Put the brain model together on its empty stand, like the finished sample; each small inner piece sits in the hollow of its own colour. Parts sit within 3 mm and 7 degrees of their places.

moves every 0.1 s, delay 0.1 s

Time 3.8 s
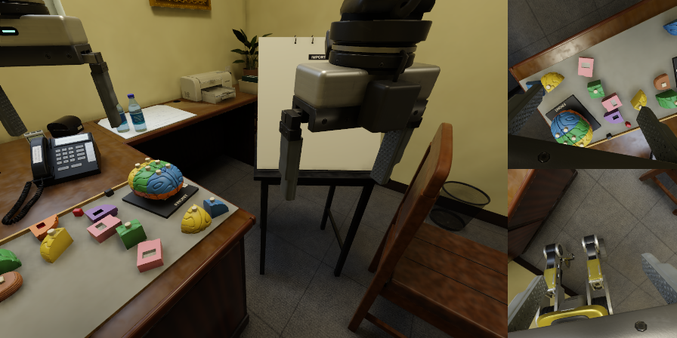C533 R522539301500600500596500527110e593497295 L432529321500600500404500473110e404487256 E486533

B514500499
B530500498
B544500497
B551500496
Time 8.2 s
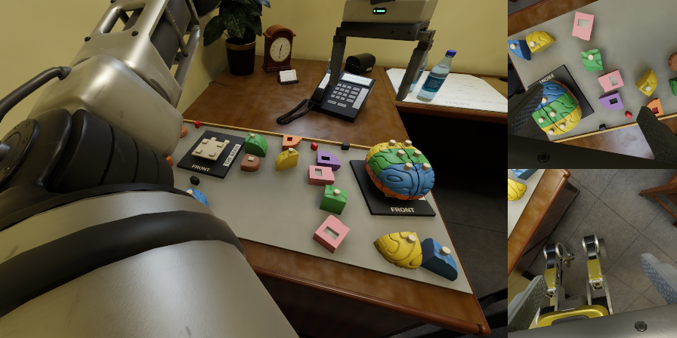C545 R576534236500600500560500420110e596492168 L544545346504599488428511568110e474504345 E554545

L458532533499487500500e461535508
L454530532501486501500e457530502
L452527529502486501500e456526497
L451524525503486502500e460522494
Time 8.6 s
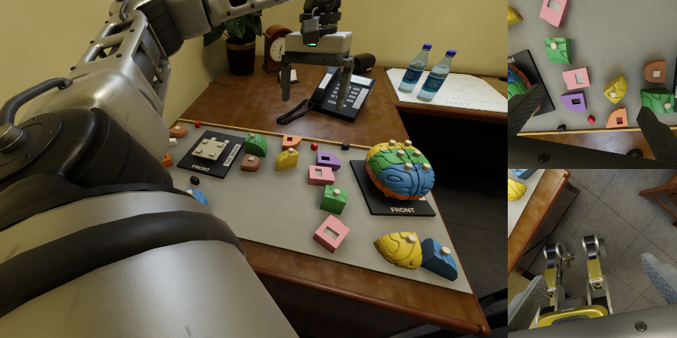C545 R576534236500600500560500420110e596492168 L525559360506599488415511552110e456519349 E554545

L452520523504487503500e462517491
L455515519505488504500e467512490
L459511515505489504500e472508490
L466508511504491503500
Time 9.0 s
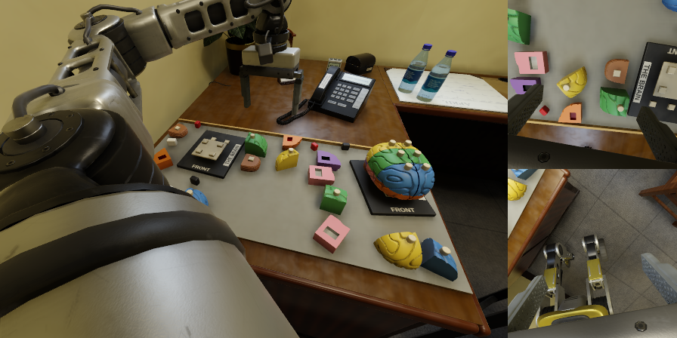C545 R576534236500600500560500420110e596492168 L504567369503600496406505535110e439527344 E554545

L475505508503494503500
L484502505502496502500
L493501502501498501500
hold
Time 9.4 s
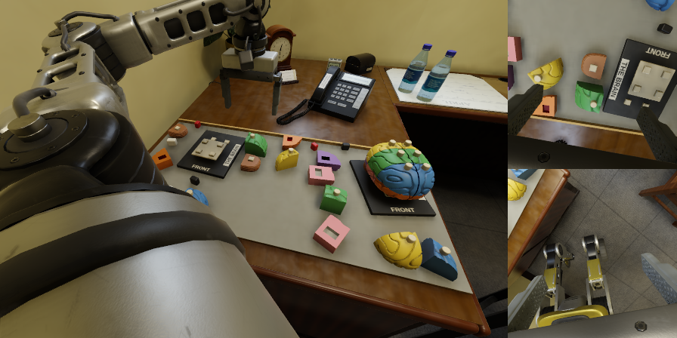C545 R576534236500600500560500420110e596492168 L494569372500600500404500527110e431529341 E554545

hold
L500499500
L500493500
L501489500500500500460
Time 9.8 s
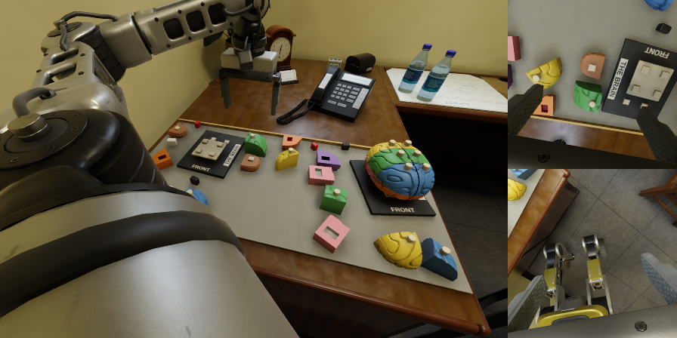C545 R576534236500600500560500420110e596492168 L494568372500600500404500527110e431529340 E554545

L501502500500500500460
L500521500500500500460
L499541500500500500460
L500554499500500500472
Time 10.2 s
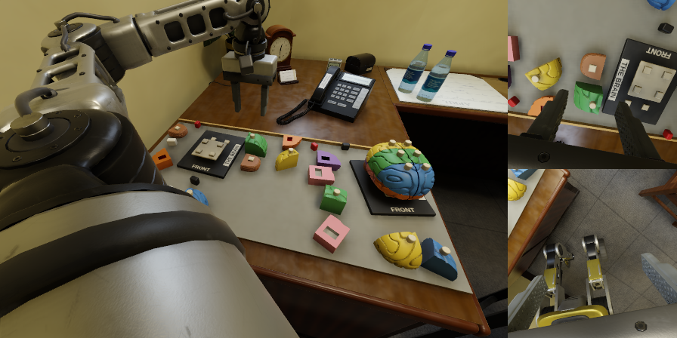C545 R576534236500600500560500420110e596492168 L494573372500600500404500527041e431529340 E554545

L500553499
L500545500500500500500
L500533500
L500521500
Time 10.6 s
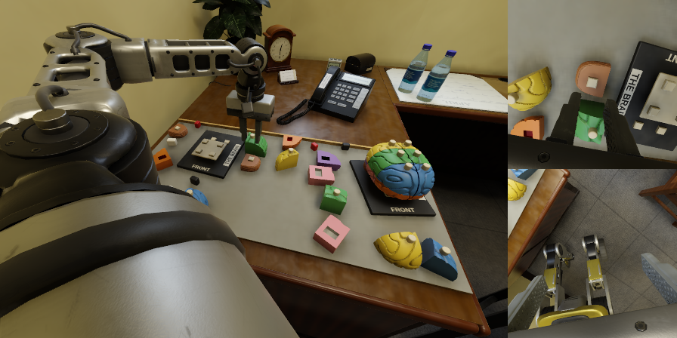C545 R576534236500600500560500420110e596492168 L494594372499600500404500527028e430531340 E554545

L500509500
L500502500
hold
hold
L500500500
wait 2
L500502500
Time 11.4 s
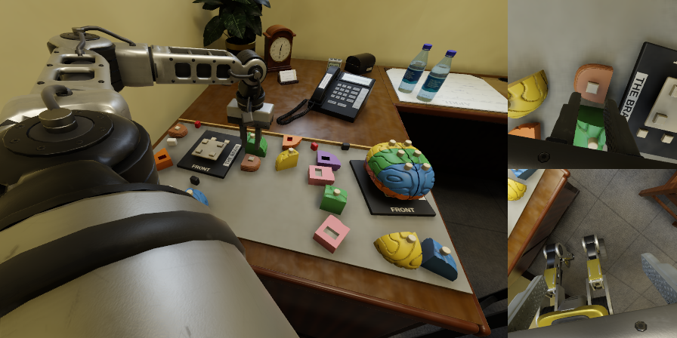C545 R576534236500600500560500420110e596492168 L494598372500600500404500527028e431531340 E554545

L500509500
L500517500
L500522500
L500522500
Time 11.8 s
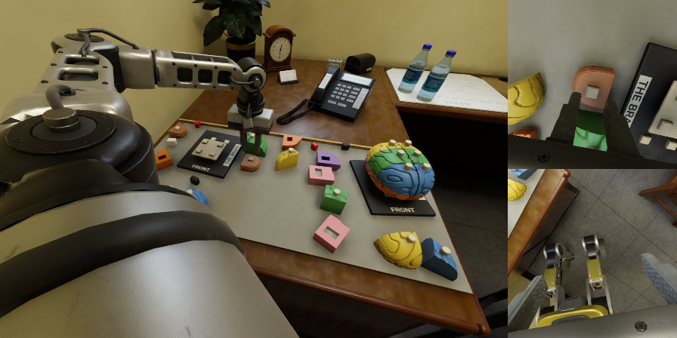C545 R576534236500600500560500420110e596492168 L494603372500600500404500527028e431532341 E554545

L500518500
L500513500
L500507500
hold
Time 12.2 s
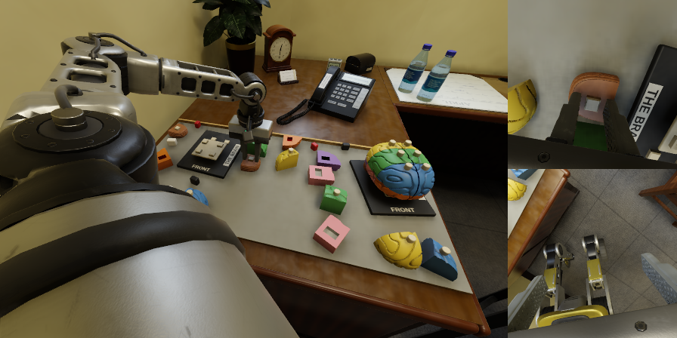C545 R576534236500600500560500420110e596492168 L494610372500600500404500527028e433533341 E554545

hold
L500499500500500500472
hold
L500500500
hold
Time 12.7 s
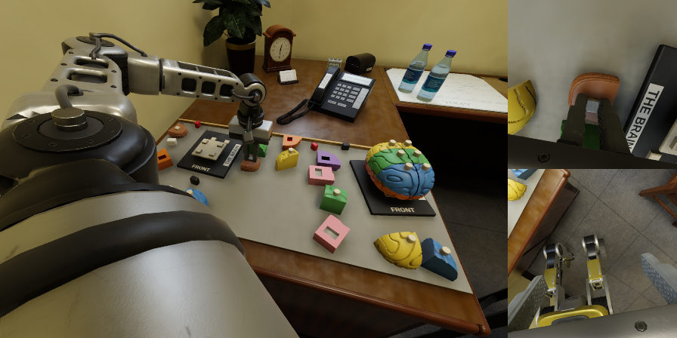C545 R576534236500600500560500420110e596492168 L494611372500600500404500527015e433533341 E554545

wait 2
L499486501500499500500
L498472502500496500500
L495465505500486500500
L491464508500475500500
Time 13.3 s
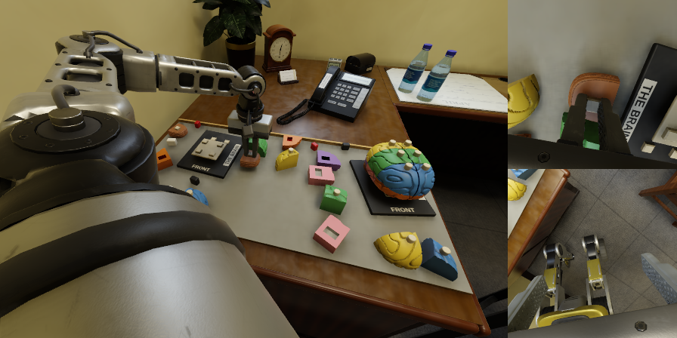C545 R576534236500600500560500420110e596492168 L494605372500600500403500524015e431532341 E554545

L489471511500469500500
L488479512500467500500
L488486512500466500500
L488489511500466500500
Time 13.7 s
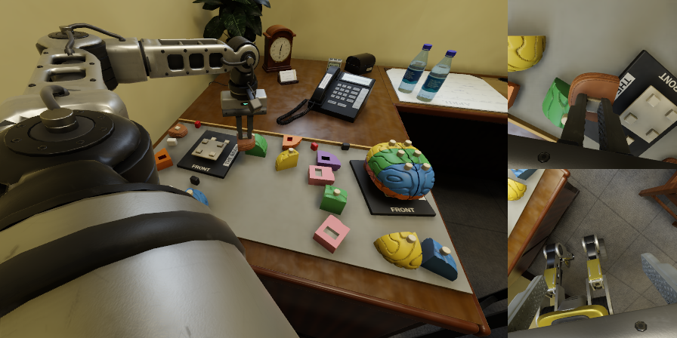C545 R576534236500600500560500420110e596492168 L489592376500600500402500481015e428531339 E554545

L488492511500466500500
L488494512500466500500
L488495512500467500500
L487496512500467500500
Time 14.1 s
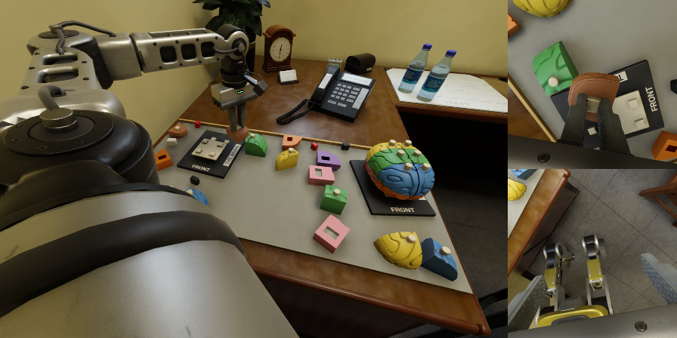C545 R576534236500600500560500420110e596492168 L484588381500600500425500434015e427530338 E554545

L487498511500466500500
L488499511500466500500
L488500512500466500500
L488502512500466500500
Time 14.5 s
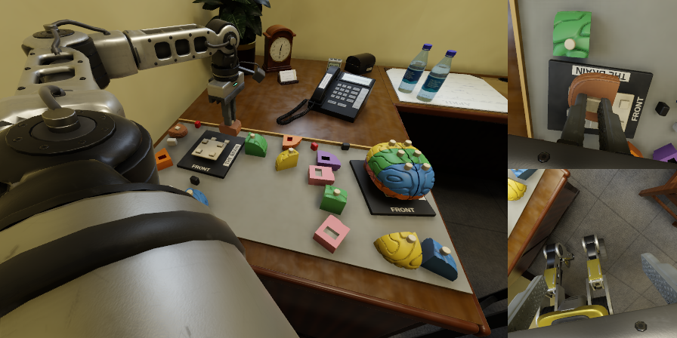C545 R576534236500600500560500420110e596492168 L478587386500600500467500405015e426530337 E554545

L488503512500466500500
L488503511500466501500
L488505511501466501500
L488506512501466500500
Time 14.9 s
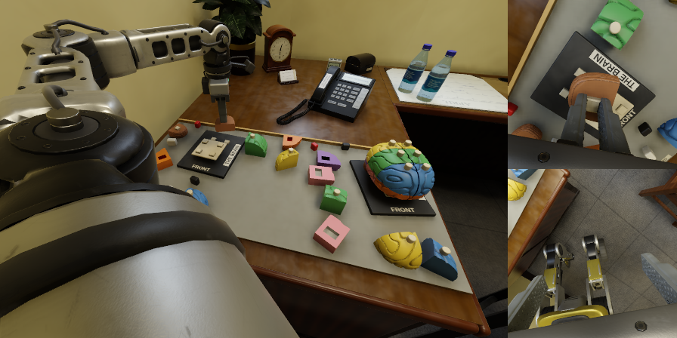C545 R576534236500600500560500420110e596492168 L473588391500600499519499402015e426530337 E554545

L487507512500466500500
L488509512500467500500
L488512512501467500500
L488515511501467500500
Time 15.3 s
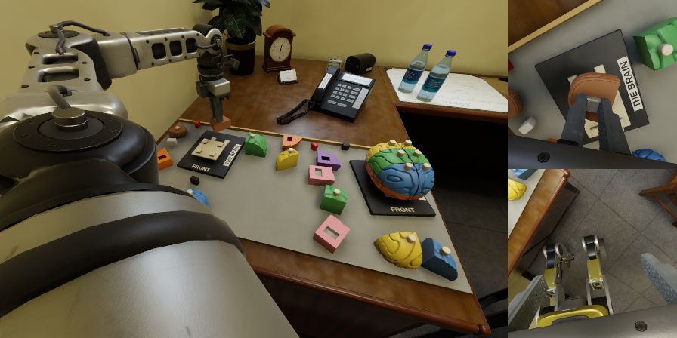C545 R576534236500600500560500420110e596492168 L467591397500600500565500424015e426530338 E554545

L488520510500468500500
L490524509500472500500
L493522506500482500500
L497516503500492500500
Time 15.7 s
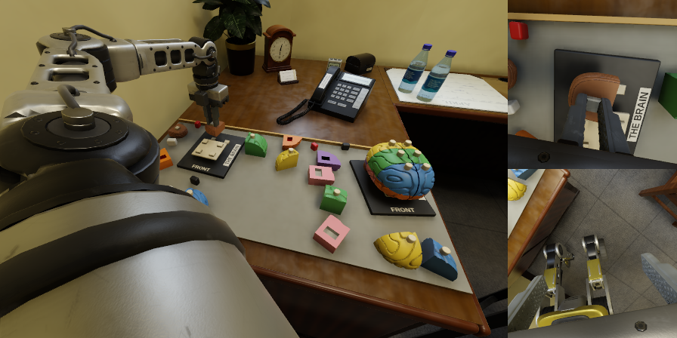C545 R576534236500600500560500420110e596492168 L462600401500600500593500463015e428531339 E554545

L499509501
hold
hold
hold
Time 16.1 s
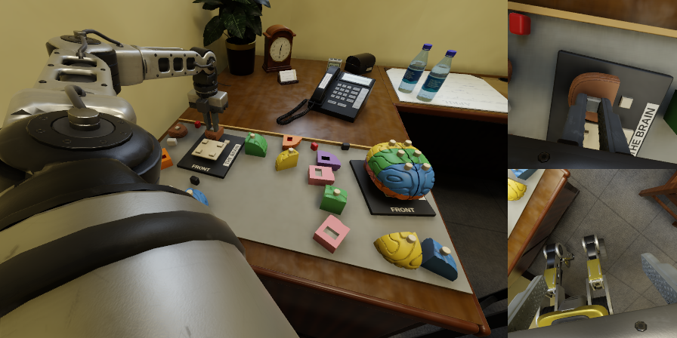C545 R576534236500600500560500420110e596492168 L461605402500600500595500470015e429532340 E554545

hold
L500500500500499500500
L499500498
L499501496
L499503496
L499504498
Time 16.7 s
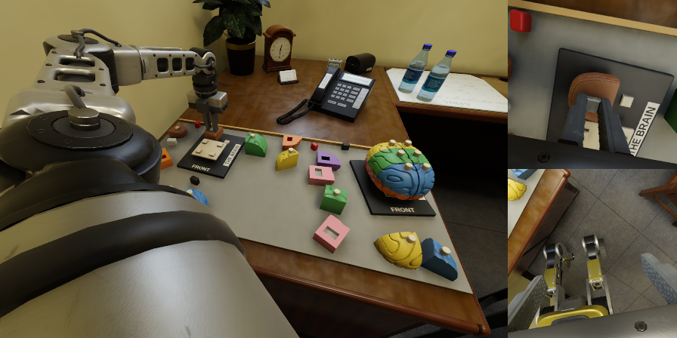C545 R576534236500600500560500420110e596492168 L461605401500600500596500470015e429532339 E554545

L499504500
L500504500
L500505500
L500505500
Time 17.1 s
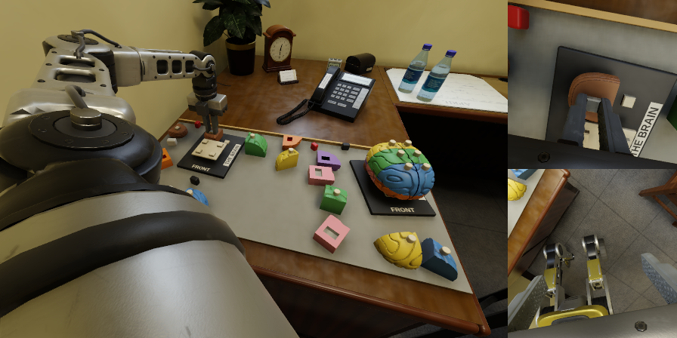C545 R576534236500600500560500420110e596492168 L461607401500600500596500470015e429532339 E554545

hold
hold
L500501500500500500510
L500501500500500500509
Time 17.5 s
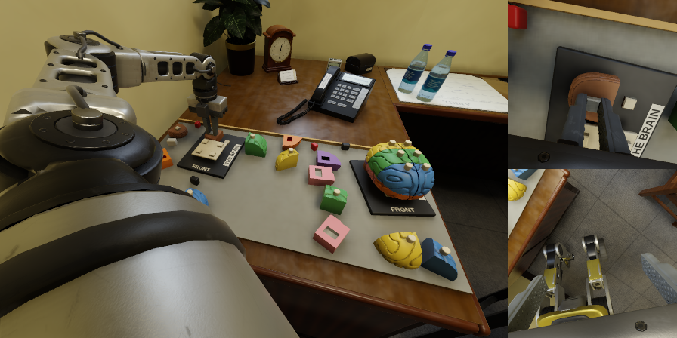C545 R576534236500600500560500420110e596492168 L461608401500600500596500471015e429532339 E554545

hold
hold
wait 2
L499488500
L494476502500501500500
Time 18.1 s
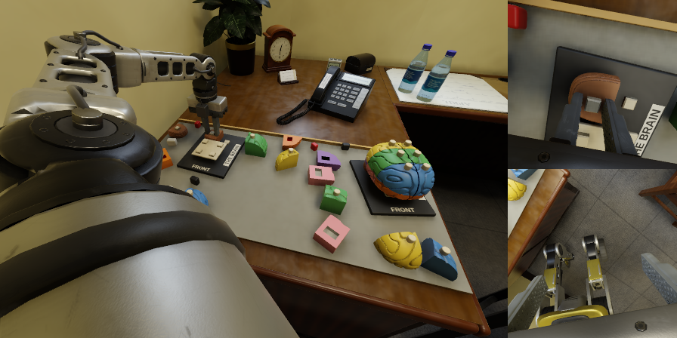C545 R576534236500600500560500420110e596492168 L461608401500600500596500471024e429532339 E554545

L477470508500504500500
L461471513500507500500
L451480517500508500500
L448490518500509500504
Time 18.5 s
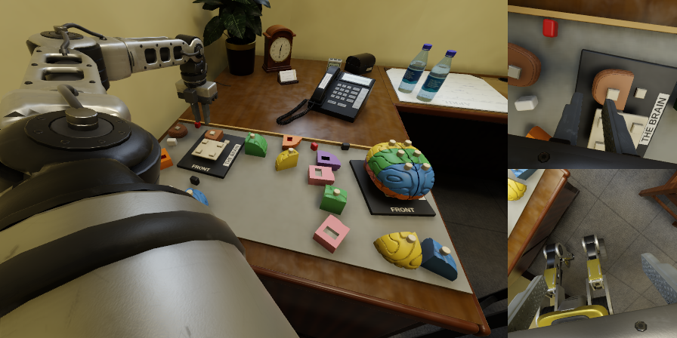C545 R576534236500600500560500420110e596492168 L451596404500600500594500465024e425530337 E554545

L453500516500509500500
L462507513500507501500
L475511509500504501500
L487511505500502500500
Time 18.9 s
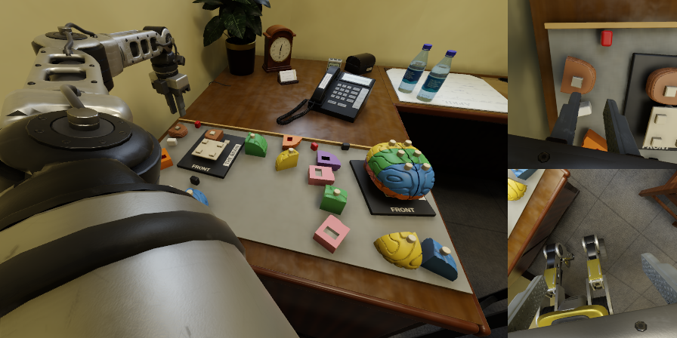C545 R576534236500600500560500420110e596492168 L431595410500600500589500454028e428531339 E554545

L495507502
L498502501501501501500
L500500500
hold
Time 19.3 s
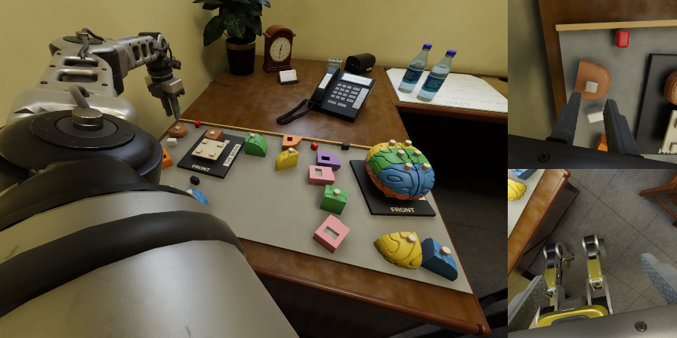C545 R576534236500600500560500420110e596492168 L427598411500600500588500452028e430533340 E554545

hold
hold
L500501500
L500509501500499500500
L500518501500498500500
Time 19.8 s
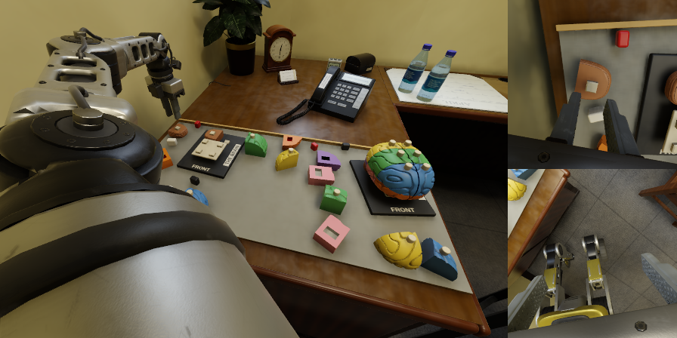C545 R576534236500600500560500420110e596492168 L427599411500600500588500452028e430532340 E554545

L499522501500498500500
L499522500
L500518500
L500513500
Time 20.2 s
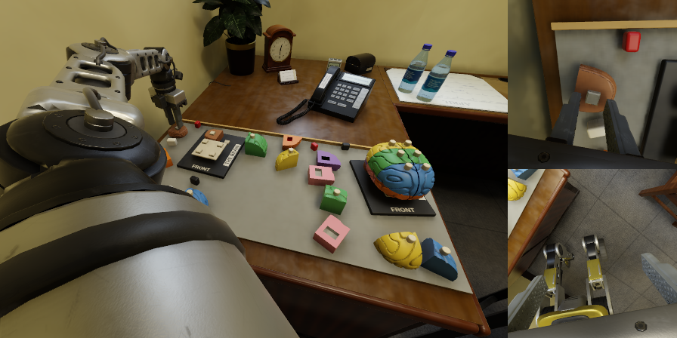C545 R576534236500600500560500420110e596492168 L427608411500600500589500454028e433535341 E554545

L500507500
hold
hold
L500500500500500500472
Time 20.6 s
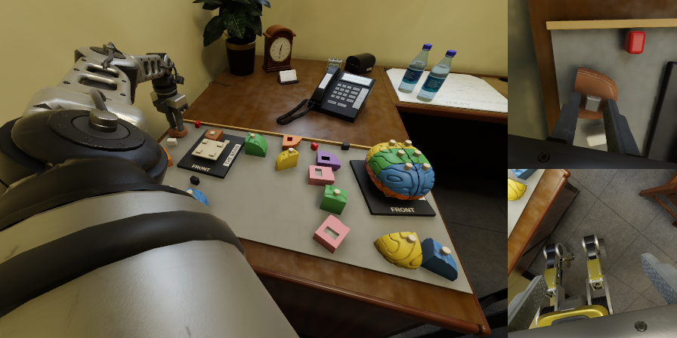C545 R576534236500600500560500420110e596492168 L427611411500600500589500454028e434537342 E554545

hold
hold
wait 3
L503486499
L509473497500499500500
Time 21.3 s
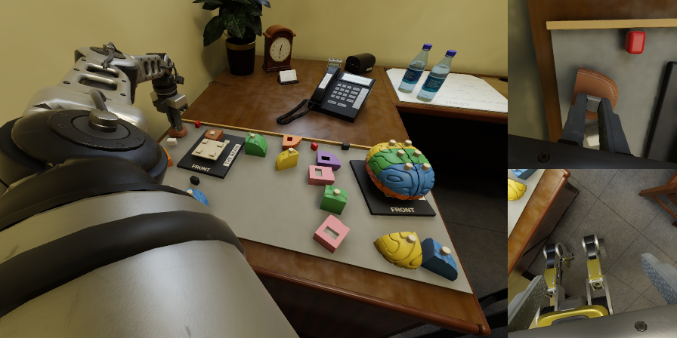C545 R576534236500600500560500420110e596492168 L427611411500600500589500454015e434537342 E554545

L524468492500497500500
L540470488499495500500
L551475485499494500500
L557482482500494499500
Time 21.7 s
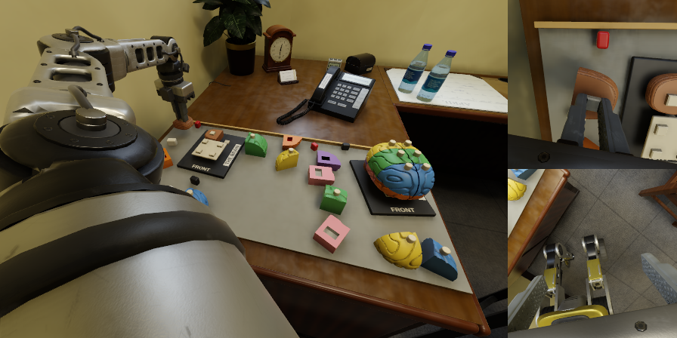C545 R576534236500600500560500420110e596492168 L438598409499600500591501457015e427531338 E554545

L560492481500494499500
L560501481499493500500
L552514484499494500500
L539524488500496499500
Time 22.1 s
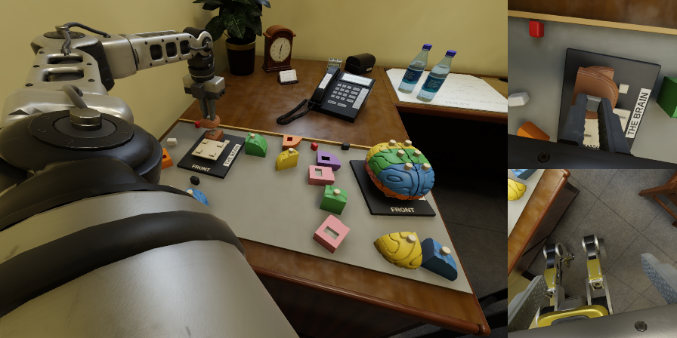C545 R576534236500600500560500420110e596492168 L463594401499600500594501466015e428531339 E554545

L522525492
L509520497500499500500
L502512499
hold
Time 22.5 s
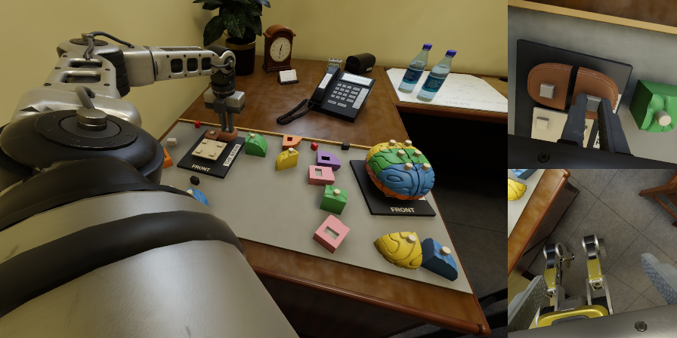C545 R576534236500600500560500420110e596492168 L475603398500600500595500470015e432534341 E554545

hold
hold
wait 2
L498500500
L497501499
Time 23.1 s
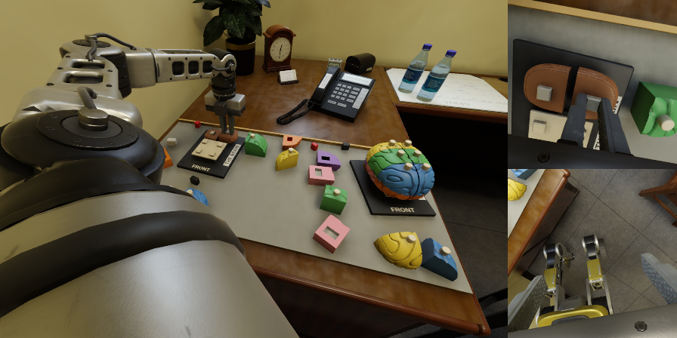C545 R576534236500600500560500420110e596492168 L475605398500600500595500470015e433534341 E554545

L496501498
L496501497
L497502498
L499503499
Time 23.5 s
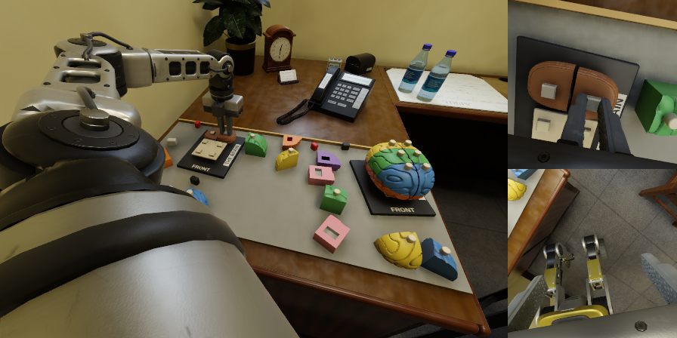C545 R576534236500600500560500420110e596492168 L473605397499600500596500470015e431533341 E554545

L500504500
L500504500
L500504500
L500504500
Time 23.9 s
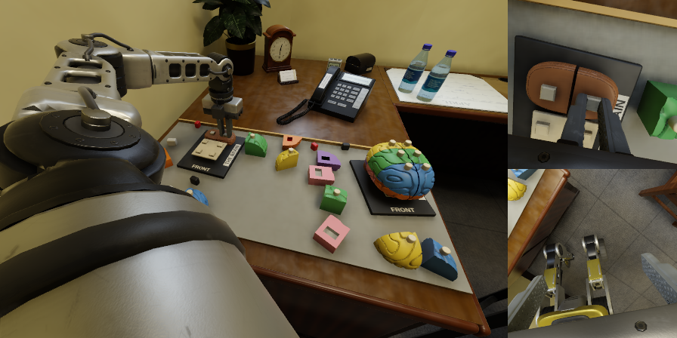C545 R576534236500600500560500420110e596492168 L473607397500600500595500470015e431534341 E554545

L500503500
hold
hold
L500501500500500500510
L500501500500500500509
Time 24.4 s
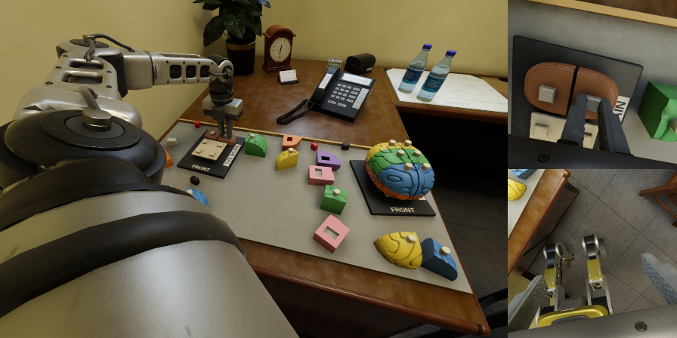C545 R576534236500600500560500420110e596492168 L473608397500600500595500470015e431534341 E554545

hold
hold
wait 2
L498490499500499500500
L495479497500497500500
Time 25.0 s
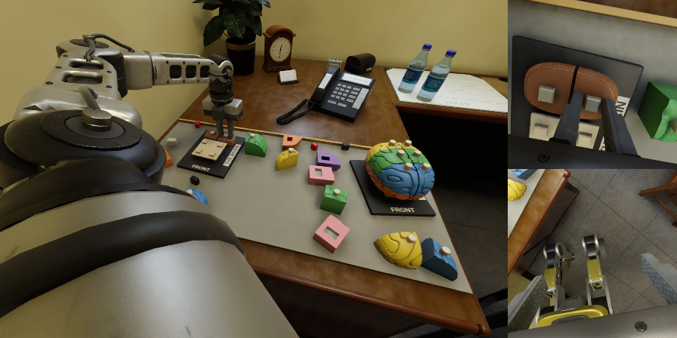C545 R576534236500600500560500420110e596492168 L473608397500600500596500470024e431534341 E554545

L482473490500490500500
L468474482500483500500
L457480477500478500500e463483473
L453487474500475499540e464485468
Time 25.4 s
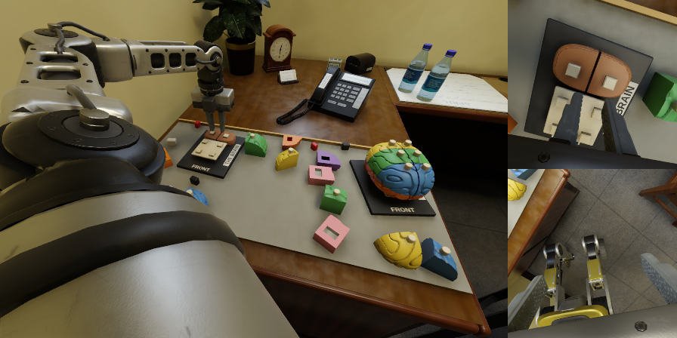C545 R576534236500600500560500420110e596492168 L465598392499600500599501485024e423528335 E554545

L452494473499473499540e466485464
L451498473499473500531e472486466
L453502474499475500500
L455505475500477500500
